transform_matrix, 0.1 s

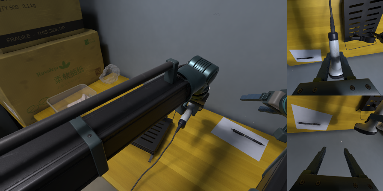R 509 -702 256, 77 -14 -62, 47 79 40, 60. L 579 -516 186, 36 -19 -91, 67 73 11, 28. Camera 169 -271 595, 79 -13 -60, -16 -99 0
right matrix: -0.432 0.466 0.772 0.509 0.599 0.789 -0.141 -0.702 -0.675 0.401 -0.619 0.256; gripper: 0.060
left matrix: -0.647 0.674 0.356 0.579 0.656 0.730 -0.190 -0.516 -0.388 0.111 -0.915 0.186; gripper: 0.028

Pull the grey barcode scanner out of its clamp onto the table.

right matrix: -0.431 0.465 0.773 0.509 0.598 0.789 -0.141 -0.702 -0.675 0.402 -0.619 0.256
left matrix: -0.639 0.680 0.361 0.579 0.661 0.725 -0.196 -0.515 -0.394 0.113 -0.912 0.186; gripper: 0.000
